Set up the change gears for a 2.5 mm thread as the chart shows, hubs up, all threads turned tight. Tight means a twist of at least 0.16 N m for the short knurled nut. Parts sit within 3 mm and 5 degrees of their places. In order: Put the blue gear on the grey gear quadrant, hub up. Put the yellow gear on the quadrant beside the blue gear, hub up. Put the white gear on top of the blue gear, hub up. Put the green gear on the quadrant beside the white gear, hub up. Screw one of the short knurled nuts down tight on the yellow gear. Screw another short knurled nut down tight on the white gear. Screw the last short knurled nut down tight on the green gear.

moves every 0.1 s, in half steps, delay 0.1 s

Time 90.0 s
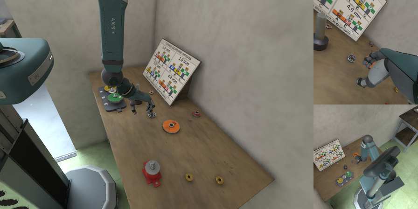C540 R498620377500600500596500529047t515516624i524578625m507578625e470479365

R584510416498524499500
R586510417498522499500
R584510419498520499500
R586508420500520500500
R585508422500518500500
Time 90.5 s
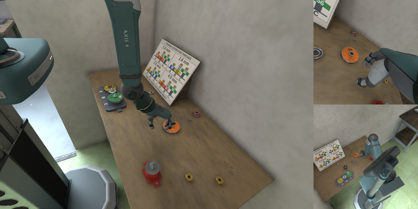C540 R520623357500600500600500509047t515516624i524578625m507578625e476483349

R588508421499516497500
R588510424499516497500
R590510425500514500500
R589510427500512500500
R589510427498512499500
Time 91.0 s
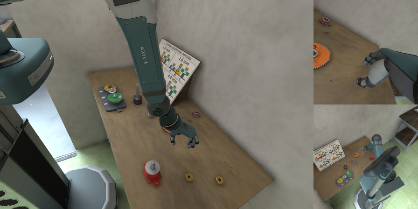C540 R542625338500600500600500494047t515516624i524578625m507578625e480491338

R590512430499512497500
R589514434499510497500
R583518440498508499500
R574520446500506500500
R562518457500506500500
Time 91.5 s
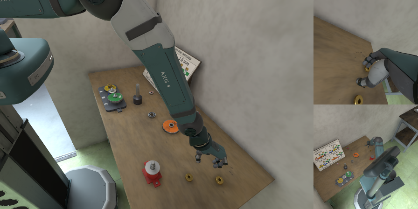C540 R565629321500600500599500485047t515516624i524578625m507578625e483506330

R548514467499504497500
R533510476499502497500
R520506484
hold
hold
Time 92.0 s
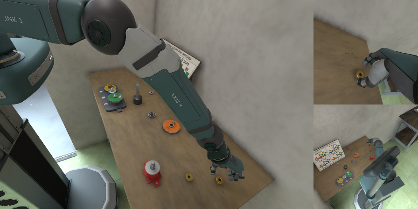C540 R576632313500600500598500482047t515516624i524578625m507578625e484520327

R500500500
hold
hold
R499520494500502500500t500504500i500496500m500496500
R499538490
R498542492i500496500m500496500
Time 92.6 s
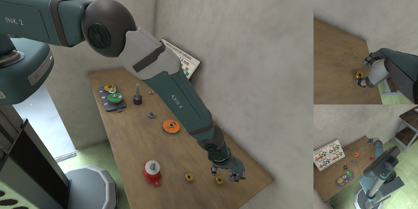C540 R577634313500600500598500481045t515517624i524577625m507577625e484521326

R501530496t500504500i500496500m500496500
R498516499i500496500m500496500
Ri500496500m500496500
Rt500503500i500496500m500496500
Ri500496500m500496500
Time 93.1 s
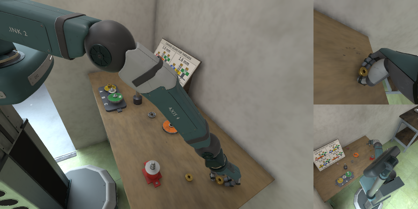C540 R577640311500600500598500481033t515522624i524570625m506570625e484528326

Rt500503500i500496500m500496500
Rt500503500i500496500m500496500
Rt500503500i500496500m500496500
Rt500503500i500496500m500496500
Rt500499500i500496500m500500501
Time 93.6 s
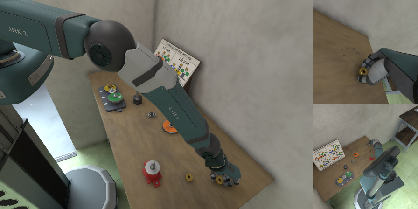C540 R577640311500600500598500481024t515525624i524564625m506564625e484528326

Rt500503500i499500500m500499500
Rt501508498i499499499m500497498
Rt501509498i499499499
Ri500497499
Rt500508499i499495499m500496499
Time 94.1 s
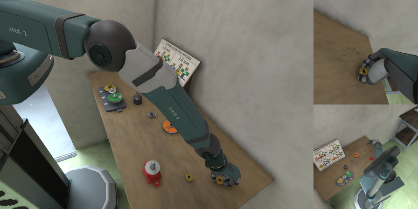C540 R577640311500600500598500481022t515527624i524564625m507564625e484528326

R499498502m500495499
R493492507
R486484514500498500500
R473474526500496500500t501509498
R461468537500496500500
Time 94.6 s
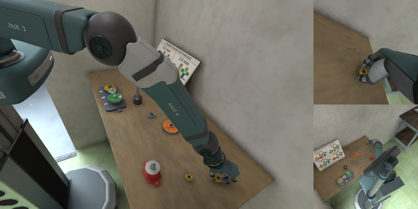C540 R575638313500600500598500482022t515526624i523563625m507563625e484525326

R448462550500494500500
R437460559500492500500t501510497
R428464570500490500500t501511497i500495499m499495498
R420474577501488503500
R418484580501486503500
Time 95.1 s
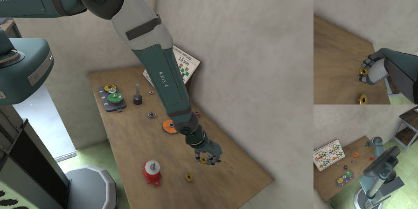C540 R559629328501600500599499488021t515527624i524563625m506563625e483504332

R418488580501486503500m500494498
R418490580502486501500
R417490582500484500500
R417490582500484500500
R417490582501482503500
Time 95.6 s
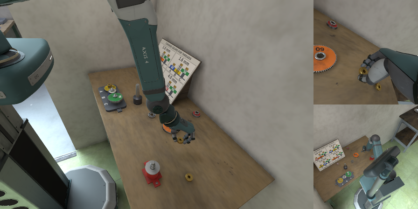C540 R538626348501600500600499502021t515527624i524563625m506563626e480491342

R419490583501482503500
R419490583502480501500
R417490582500480500500
R417490582500478500500
R417490582502476501500
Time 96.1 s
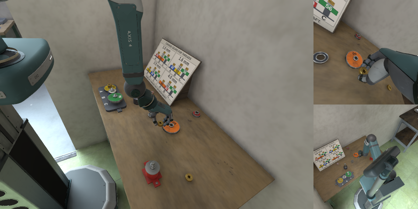C540 R517623368501600500598499519021t515527624i524563625m506563626e476484355

R416490584502476501500
R416490584501474503500
R417490582501472503500
R417490582500472500500
R416490584502472501500
